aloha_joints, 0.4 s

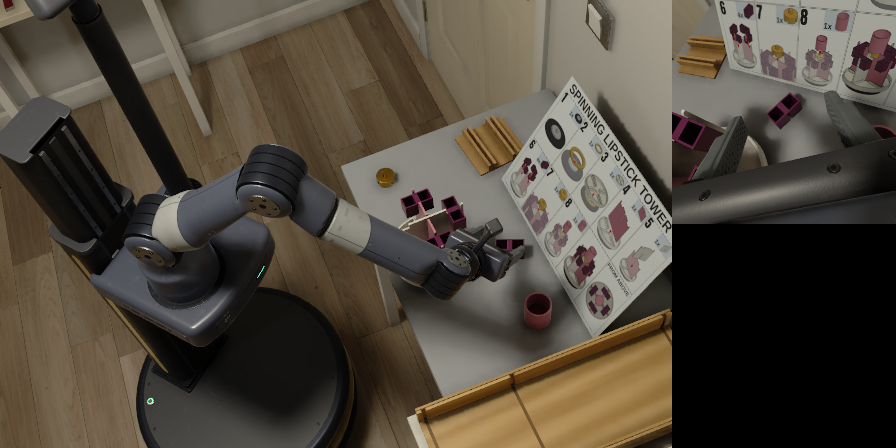R joints -15 55 68 62 55 73, 604 315 169, 7 77 -64, 100 -9 0, 76. Torso joints 511. Base. Camera 989 -470 1636, -39 39 -83, 84 51 -15
[-0.264, 0.961, 1.184, 1.080, 0.964, 1.280, 0.69, 0.511, 0.000, 0.000, 0.000]

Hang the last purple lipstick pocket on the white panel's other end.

[-0.294, 1.160, 0.891, 0.974, 1.227, 1.228, 0.69, 0.511, 0.000, 0.000, 0.000]
